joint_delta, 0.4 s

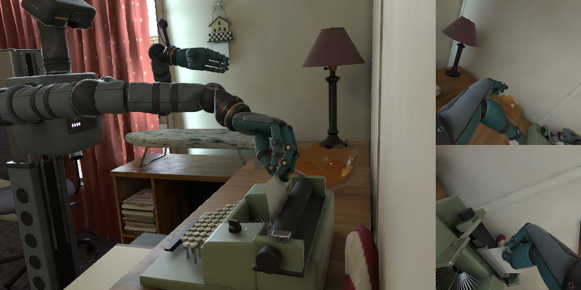R joints 94 8 -106 33 48 -51 37, 732 -199 174, 29 -50 -82, 95 6 30, 0, tips 15 39 124, 20 50 125, 4 51 124, -12 53 121, -27 49 109. L joints 31 67 21 140 63 -83 109, 420 242 384, 68 -63 -37, -70 -71 -9, 96, tips 15 12 123, 21 -106 124, 4 -106 125, -13 -107 122, -28 -104 102. Torso joints 601. Camera 871 -826 374, -37 90 -21, 93 37 -7

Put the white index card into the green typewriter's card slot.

R485506505488489534529500t501519492i499489496m500495498r500499500l500500500 L501501497499499501500500
